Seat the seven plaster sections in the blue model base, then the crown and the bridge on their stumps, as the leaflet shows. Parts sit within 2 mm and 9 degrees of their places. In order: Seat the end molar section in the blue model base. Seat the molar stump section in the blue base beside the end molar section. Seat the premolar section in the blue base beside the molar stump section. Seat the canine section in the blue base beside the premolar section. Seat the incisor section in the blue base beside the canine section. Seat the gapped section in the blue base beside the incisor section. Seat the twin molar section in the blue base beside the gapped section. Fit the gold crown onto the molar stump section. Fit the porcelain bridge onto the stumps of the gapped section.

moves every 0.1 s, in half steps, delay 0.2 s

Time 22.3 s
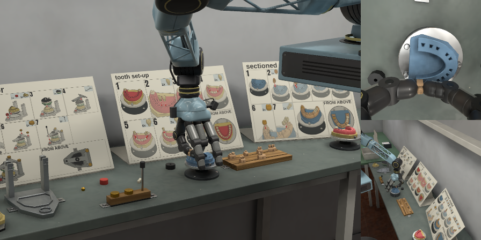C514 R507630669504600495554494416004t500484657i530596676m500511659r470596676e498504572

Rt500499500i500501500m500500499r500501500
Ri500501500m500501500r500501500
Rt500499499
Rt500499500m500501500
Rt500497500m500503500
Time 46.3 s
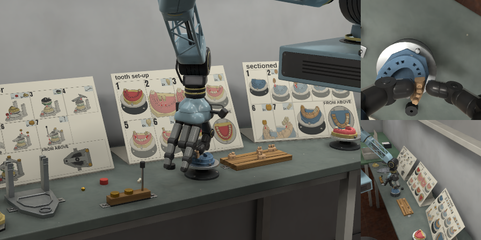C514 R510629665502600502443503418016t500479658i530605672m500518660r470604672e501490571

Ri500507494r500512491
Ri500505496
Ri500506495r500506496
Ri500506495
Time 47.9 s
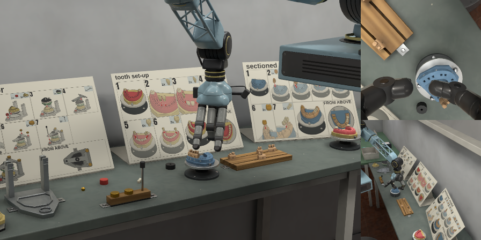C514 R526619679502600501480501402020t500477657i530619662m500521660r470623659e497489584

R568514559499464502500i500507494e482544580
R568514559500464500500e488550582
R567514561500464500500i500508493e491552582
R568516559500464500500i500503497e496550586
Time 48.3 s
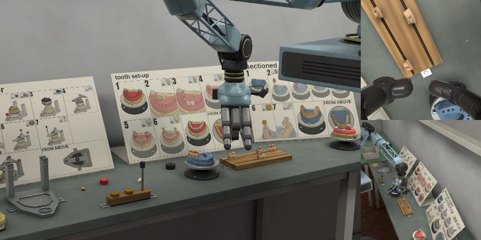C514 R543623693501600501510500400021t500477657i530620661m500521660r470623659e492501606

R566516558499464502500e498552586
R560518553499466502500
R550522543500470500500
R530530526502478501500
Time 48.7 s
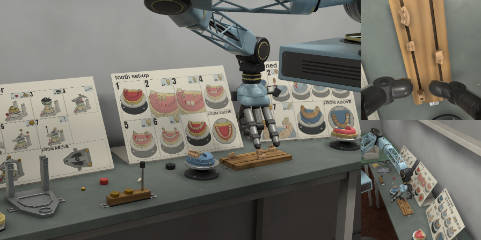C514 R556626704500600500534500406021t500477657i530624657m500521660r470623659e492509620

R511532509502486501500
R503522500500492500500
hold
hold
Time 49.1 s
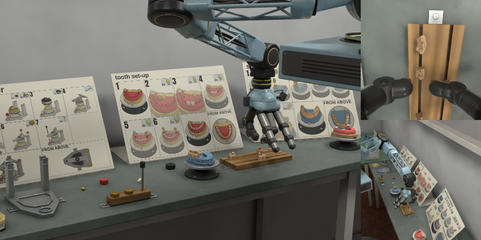C514 R563633710500600500551500414021t500477657i530625657m500521660r470623659e493518631

hold
R502508501
R503520502e500522500
R503526502500498500500
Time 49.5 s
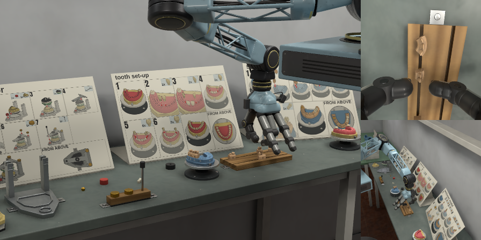C514 R563633710500600500551500414021t500477657i530625657m500521660r470623659e493518631

R502526501
R500520500
R500516500
hold
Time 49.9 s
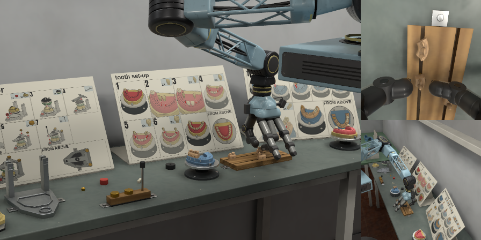C514 R563638711500600500552500414021t500477657i530625657m500521660r470623659e493524632

hold
Rt500501501m500498500r500502498
Rt500505501m500495500
Rt500505500m500495500
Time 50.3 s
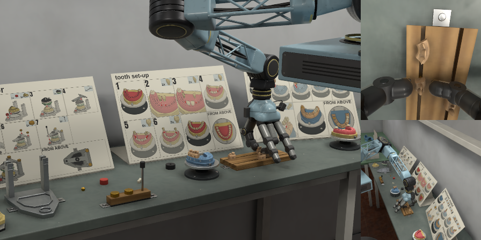C514 R563640711500600500552500414021t500477658i530625657m500521660r470623659e493524632

Rt500505500m500495500
Rt500504500m500495500
Rm500495500
Rt500499499m500499499
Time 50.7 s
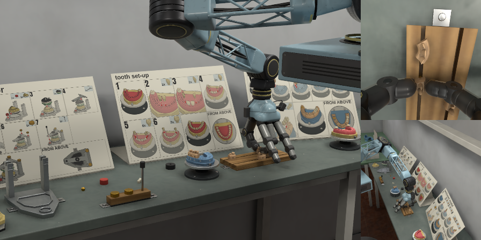C514 R563640711500600500552500414010t500482658i530625657m500515660r470622659e493524632

Rt500500498i500498502m500497497r500501499
Rt500502497i500493506m500494496r500498502
Rt500504497i500493506m500493496r500493505
Rt500504498i500492506m500494497r500492507
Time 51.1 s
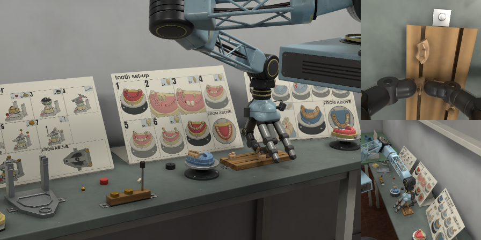C514 R563640711500600500552500414008t500482657i530623659m500514659r470621661e493524632

Rt500505498i500492506m500493497r500492506
Ri500492506r500496503
Ri500492505r500496503
Ri500492505
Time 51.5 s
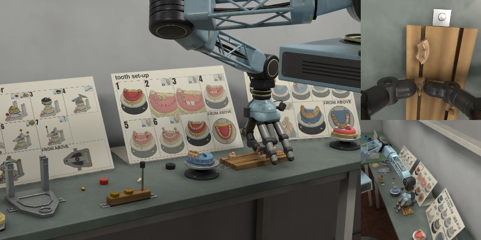C514 R563640711500600500552500414008t500482658i530613666m500514659r470611668e493524632

Ri500492505
R500492500i500492505
R500480500500502500500i500492504
R501464498500508500500
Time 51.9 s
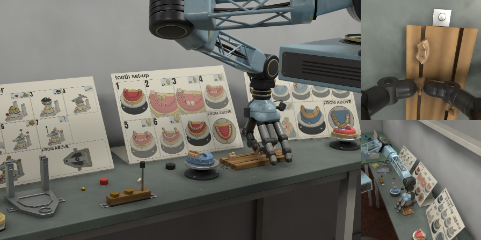C514 R563639711500600500552500414008t500482658i530603673m500514660r470608670e493524632

R498450496500514500500
R481442482501522498500i500496501e493444464
R460442463501530498500e492438433
R440458440501532498500e495436409
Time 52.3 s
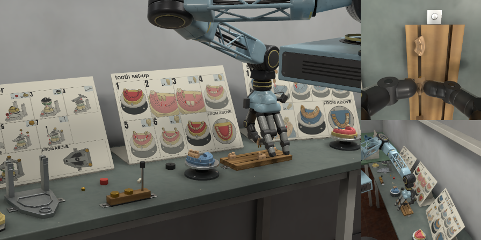C514 R563631710500600500545500411008t500482658i530597675m500514660r470608670e493518631

R428476427500532500500e500440398
R423484423500532500500e504444388
R424484422501532498500e513446390
R421484422500530500500e517444391
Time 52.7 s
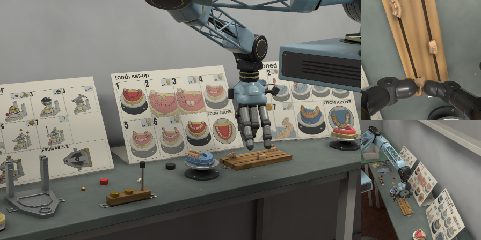C514 R549623697500600501522501402008t500482658i530594676m500514660r470608670e492504613

R421484422500530500500e524446399
R423488423500532500500e527448402
R423490423500532500500e531454410
R426494426500530500500e533462414
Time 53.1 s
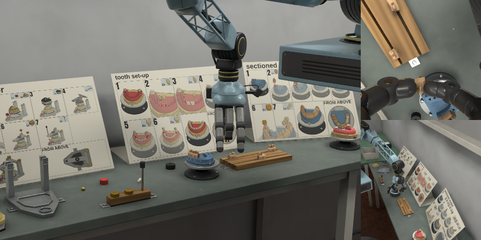C514 R532619680501600502498502400008t500482658i530594676m500514660r470608670e495492589

R431500432500528500500
R453516453500524500500
R474530474499518502500
R491532493499510502500
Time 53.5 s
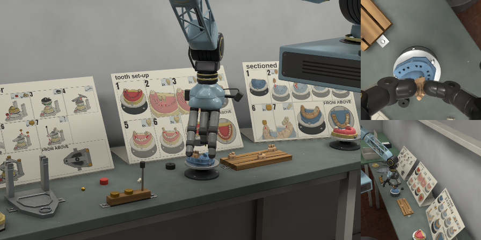C514 R516620664501600502474502403008t500482658i530594676m500514660r470608670e503484569

R497526498
R502514501
hold
hold
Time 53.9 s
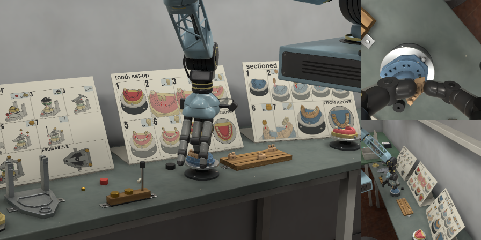C514 R515625663501600502470502405008t500482658i530594676m500514660r470608670e502487570

hold
R500500500500494500500
R499502502500490500500e499512494
R499504502
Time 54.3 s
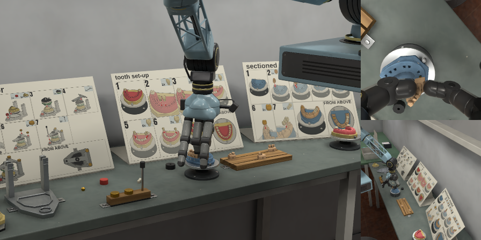C514 R515625663501600502472502404008t500482658i530594676m500514660r470608670e502487570

R497504500
R497504500
R499504502
R500506500
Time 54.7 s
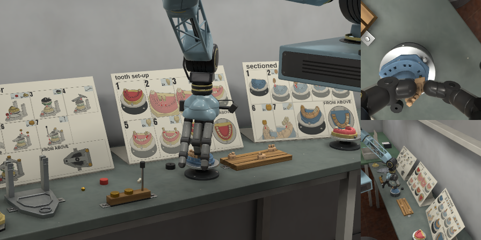C514 R514626663501600502474502403008t500482658i530594676m500514660r470608670e501489570

R500510500
hold
hold
hold
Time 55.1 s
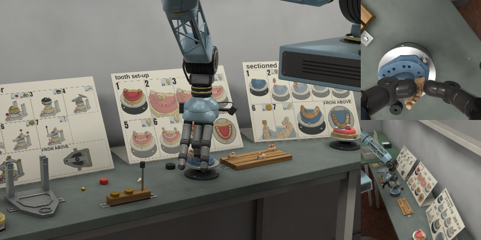C514 R514628663501600502474502403008t500482658i530594676m500514660r470608670e501490570

R502502501
R502506501
R500508500
R500508500
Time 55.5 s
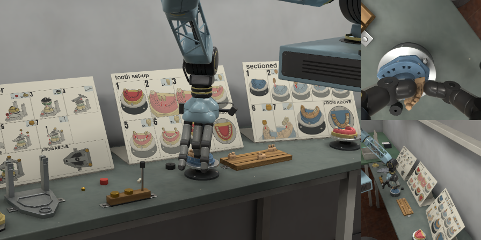C514 R514628663501600502474502403008t500482658i530594676m500514660r470608670e501490570

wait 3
R500500500t500503498m500495498
Rt500501499m500498499
Rt500499500m500501500
hold
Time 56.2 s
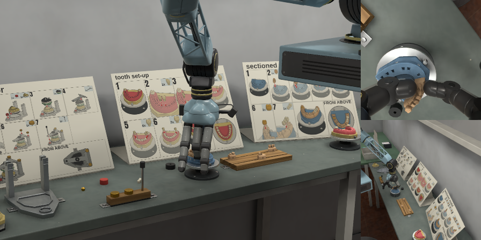C514 R514629663501600502474502403010t500481657i530594676m500515660r470608670e501491570

Rt500499500m500501500
Rt500498500m500501500
Rt500497500i500504498m500504500r500502499
Rt500497500m500504500
Rt500499500i500508496m500503500r500504497
Ri500514493r500510492
Ri500520488
Rr500509494
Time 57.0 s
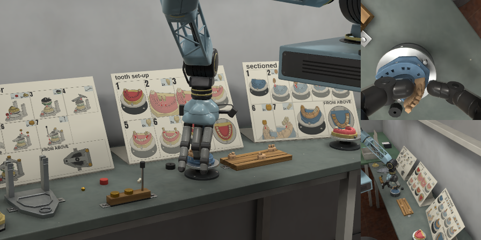C514 R514629663501600502474502403016t500479657i530603672m500519660r470609669e501491570

Ri500512491r500506495
Ri500509493r500511491
Rr500509492
R502496501
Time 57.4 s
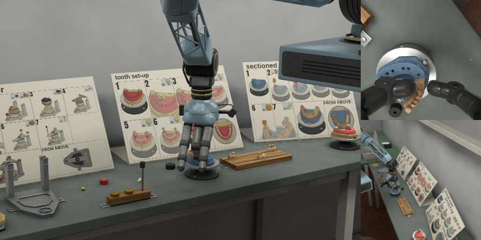C514 R514629663501600502474502403016t500479657i530621660m500519660r470618663e501491570

R502482501500498500500
R503466502500496500500i500501499r500505496
R514452511500486500500r500505496e508472493
R527448524500478500500t500498500m500502500
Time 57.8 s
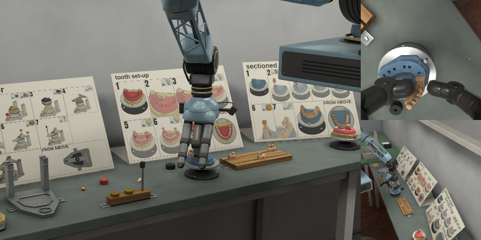C514 R514627663500600502475502403016t500479657i530624658m500519660r470620661e501490570

R548466546498474499500
R569490565498474499500e473518566
R576508571498474499500e468538579
R579512568500474500500e470544586
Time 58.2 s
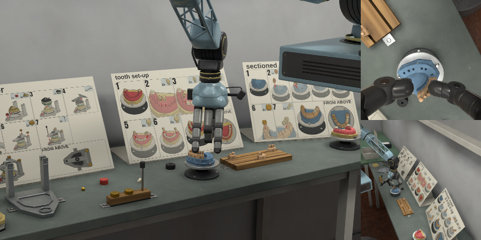C514 R524618672500600501494501400019t500478657i530625657m500520660r470624658e499486577

R576512568500474500500e473548588
R578514569500474500500e476552591
R576514568500474500500e483552599
R576514568500474500500e487554600
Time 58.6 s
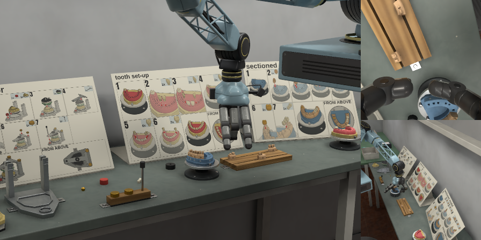C514 R539621685500600501512501401020t500477658i530625657m500520660r470624658e495494592

R576514568500476500500e493552605
R576516568500476500500e499554607
R576514568500474500500e503554602
R576514568500474500500
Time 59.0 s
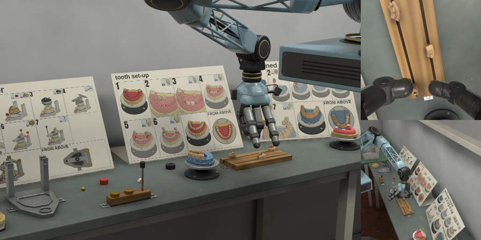C514 R557624702500600501533500406020t500477658i530625657m500520660r470624658e492508619

R570518563500474500500e514552595
R560526556500476500500e516552582
R536530531500484500500e515544552
R514532511500490500500
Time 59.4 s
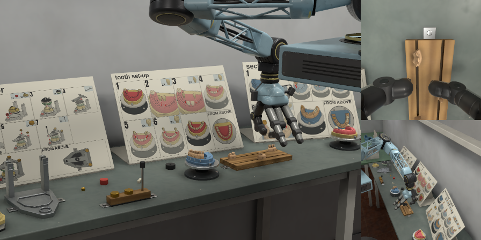C514 R572629716500600500551500414020t500477658i530625657m500520660r470624658e495519640

R503520500
R498506499
hold
hold
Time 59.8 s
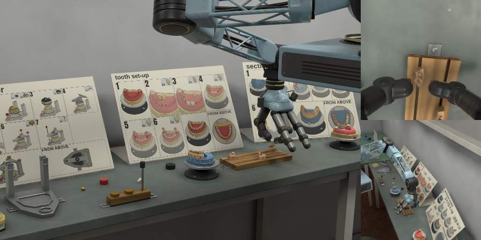C514 R574633717500600499555500416020t500477658i530625657m500520660r470624658e496523643

R500510500
R502520501500502500500
R503524500
R501524498
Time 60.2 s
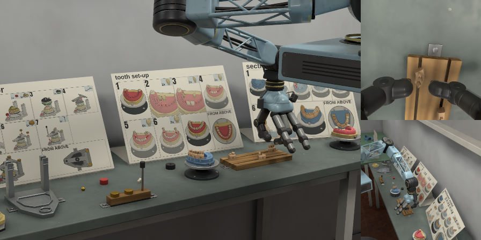C514 R574634717500600500555500416020t500477658i530625657m500520660r470624658e496524643

R500520500
R500514500
R500508500
hold
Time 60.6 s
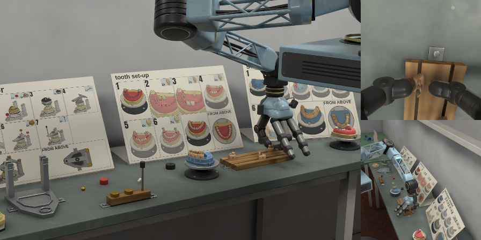C514 R574640717500600500554500416020t500477658i530625657m500520660r470624658e496527644

hold
Rt500502500m500499500r500501499
Rt500506500m500495500
hold
Rm500495500
Rt500498500m500495500
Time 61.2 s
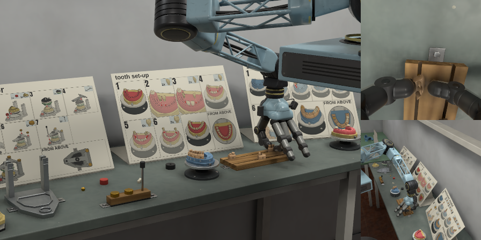C514 R574640717500600500554500416015t500480658i530625657m500518660r470623659e496527644

Rt500498500m500495500
Rt500500499m500499499
Rt500504498i500496504m500498498r500499500
Ri500493506r500495504
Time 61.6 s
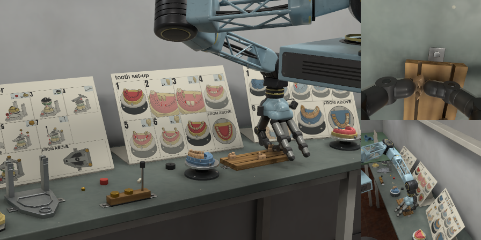C514 R574640717500600500554500416010t500479658i530625657m500513660r470623659e496527644

Ri500493506m500498499r500495504
Rt500503499i500493506r500498502
Ri500493505
Ri500495504r500501499
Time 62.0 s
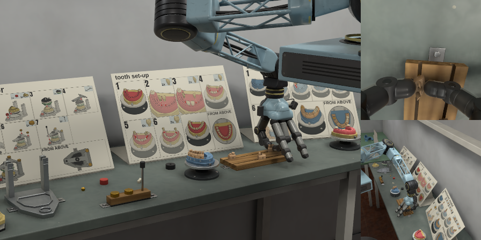C514 R574640717500600500554500416010t500481658i530618663m500514659r470614666e496527644

Ri500498501
R500492500i500498501
R500480500i500499501r500498502e498494493
R500466500i500496502r500497502
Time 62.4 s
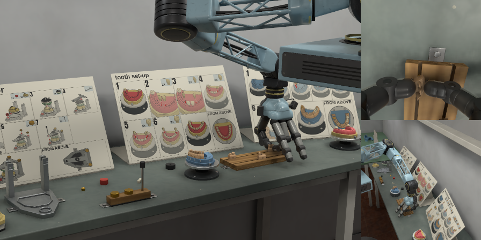C514 R574639717500600500554500416010t500481658i530612667m500514659r470615665e496527644

R498456496500496500500i500497501
R484444485502494501500i500500499r500499500
R466440468500494500500i500498501r500498501e485454442
R445456446500492500500r500497502e481458408
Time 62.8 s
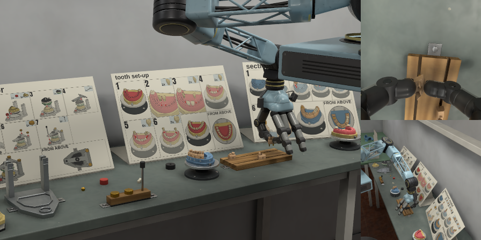C514 R574632716500600500556500417010t500481658i530609669m500514659r470612667e495523643

R431478432500492500500i500495503m500496499r500494504e483464389
R425486427500492500500i500495503m500497499r500494503e489464382
R425486427500492500500i500498501m500498499r500497502e495462378
R425486427500492500500i500501500e504464383
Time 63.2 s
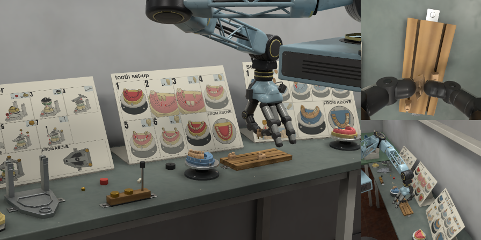C514 R559623702500600501561501420010t500481658i530605671m500514660r470606671e492512618

R425488427500492500500r500501499e510460385
R425488427500492500500r500501499e515460384
R423486426499492502500e522462392
R425488427497492500500m500497499e525466397
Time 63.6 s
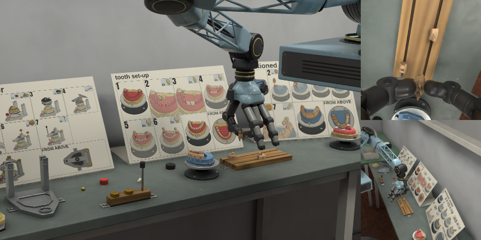C514 R545621688500600501565501424010t500481658i530607670m500514660r470606671e492506599

R425492427500492500500e532464402
R428498433500494500500e531472412
R436504439499494502500e527480427
R458518459499494502500e516500454
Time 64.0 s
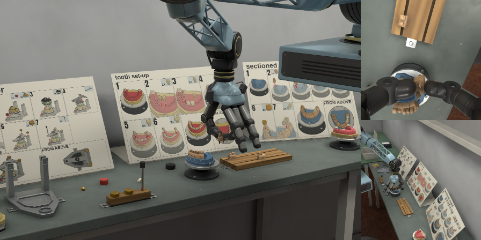C514 R528619673500600501569501427010t500481658i530607670m500514660r470607670e498498575

R479530478r500499500
R492532494500498500500
R498524499r500501500
R500512500r500501500
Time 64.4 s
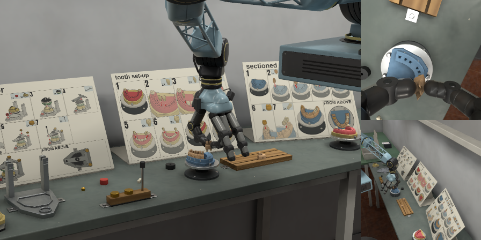C514 R520624665500600501571501430010t500481658i530607670m500514660r470606670e502499565

Rr500501500
hold
R502500501
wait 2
R500500500502502501500
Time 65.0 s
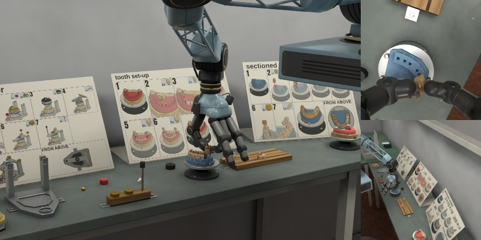C514 R520626665499600501571501430010t500481658i530607671m500514660r470607670e501500565

R498502499
R498504499
R497504500
R498504499
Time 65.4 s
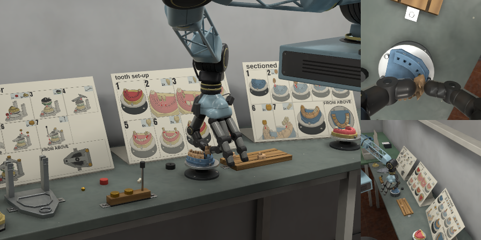C514 R520626665499600502571502429010t500481658i530607671m500514660r470607670e502500565

hold
R500506500
R500510500
R500508500
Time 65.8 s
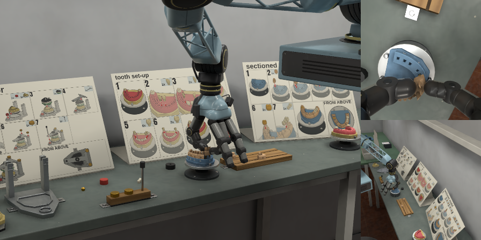C514 R519627665499600502571502429010t500481658i530607671m500514660r470607670e502501564

hold
hold
R502504501
R502506501
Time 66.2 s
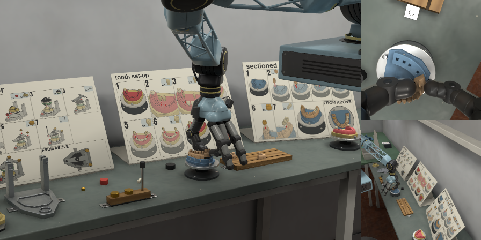C514 R519628665499600502571502429010t500481658i530607671m500514660r470607670e501502565

R500508500
R500506500
R500504500
Rr500499500
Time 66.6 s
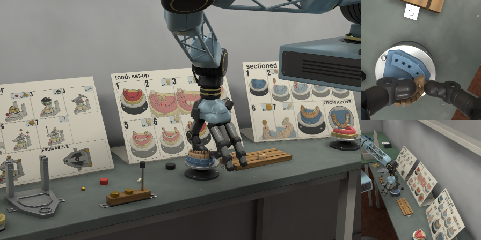C514 R519629665499600502571502429010t500481658i530607671m500514660r470607670e501502565

Rt500503499i500498501m500496498r500497502
Ri500496502m500495498r500494503
Rt500504498i500494503m500494497r500492504
Rt500505498i500493503m500493497
R500500500t500504499i500496502m500495498
Rt500501499i500501499m500498499r500502499
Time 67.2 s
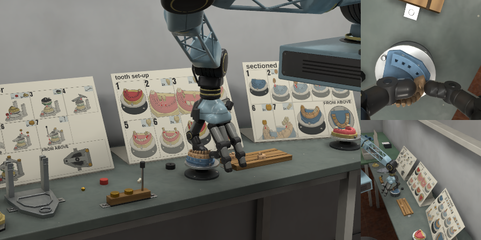C514 R519629665499600502571502429010t500481658i530601673m500514659r470599674e501503565

Rt500499500i500505498m500501500r500504498
hold
Rt500498500m500501500
R502500501m500502500
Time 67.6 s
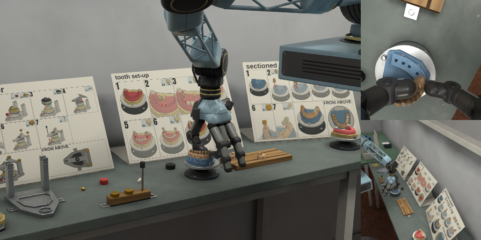C514 R519629664499600502571502429011t500481658i530604672m500515659r470602673e501503565

Rt500498500m500502500e501506496
Rt500499500
Ri500510494m500502500r500511494
Ri500515490r500516490
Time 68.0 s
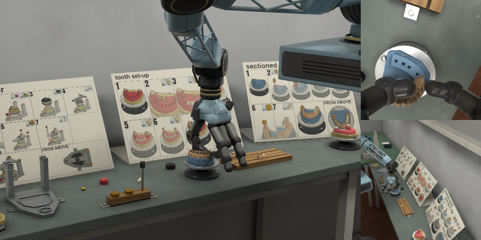C514 R519630665499600502571502429014t500479658i530604672m500517659r470602672e501503565

Ri500513491r500516489
Ri500508493r500511491
Ri500507494r500507494
R500498500r500505496
